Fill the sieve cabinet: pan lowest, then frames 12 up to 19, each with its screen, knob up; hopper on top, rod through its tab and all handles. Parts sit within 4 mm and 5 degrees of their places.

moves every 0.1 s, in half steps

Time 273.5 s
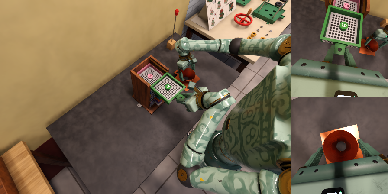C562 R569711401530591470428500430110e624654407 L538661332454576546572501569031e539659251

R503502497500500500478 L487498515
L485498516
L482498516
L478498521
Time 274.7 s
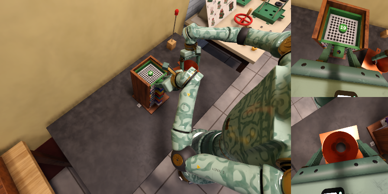C562 R565686396510592463408494461104e632643417 L516661355455577545572501569050e533648264

R471398478494570511500
R469406482493570510500
R469410485491570508500e528470515 L494500503
R468414486490570507500 L504488493
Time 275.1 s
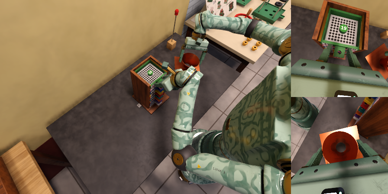C562 R560666392482590461402486513104e639635421 L516660355455577545572501570050e533648264

R466418488489570505500 L515474481503504503500
R465424489489570505500 L521462467507520507500
R466426488489570505500 L513456458512538510500
R464434485487568504500 L492458456517552512500
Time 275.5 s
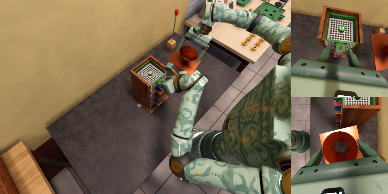C562 R552651390460586469423486562104e640629423 L519653350458572555581502559050e530648256

R459440486487568501500e465490503 L472460458521562513500
R454448486486568500500 L459454451521568511500
R451452483486570500500 L457446439521568508500
R448460480486570500500 L454440431518566505500e487466408
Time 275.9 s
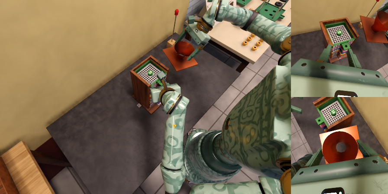C562 R543641387449584483458492590104e629626424 L513646341481563576598503522050e525643231

R444464478486570497500 L453438426516564499500e489464436
R437472477486570497500 L454438425514562495500e486460464
R430478472487568495500 L457442425512558492500
R425486466489568494500 L467456438507548493500
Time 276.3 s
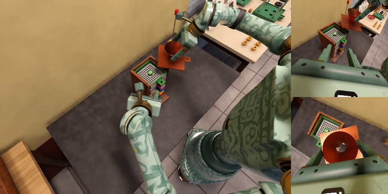C562 R530636383447585504510502600104e608621419 L503633326519553582597502476050e522635222

R421490462489570494500 L477468455506536495500
R416498458490568493500e391464430 L491484476
R418502456490560493500e398466420 L499494490500506500500
R435504462495548494500
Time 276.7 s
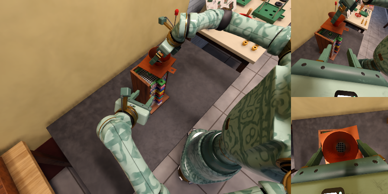C562 R510636374461589523561507579104e584612405 L499627317538550578590500456050e520631224

R456500473496534496500
R479498487496516498500
hold
R504496499499500501500
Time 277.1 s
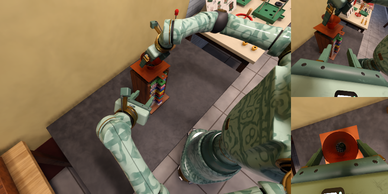C562 R504637370467590527573507568104e577609397 L499627317538550578590500456050e520631224

hold
L501498499
hold
R503494500
